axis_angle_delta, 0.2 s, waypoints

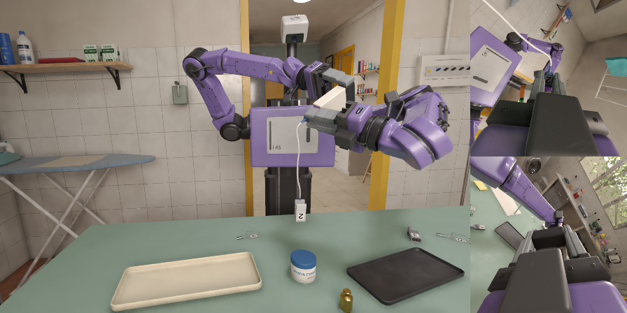R 448 103 398, 74 58 -35, 56 -25 79, 59. L 508 13 342, -62 -76 20, 56 -25 79, 19. Base. Camera 1096 -87 379, -97 -14 -21, -14 99 -4

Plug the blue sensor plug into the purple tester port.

right position: -0.2 0.1 0.1; rotation: 0.50 -0.07 -0.86 0.2; gripper: 4.9
left position: 0.0 -0.1 -0.1; rotation: 0.67 -0.16 0.72 1.0; gripper: 0.0
base: 0.0 0.0 0.0
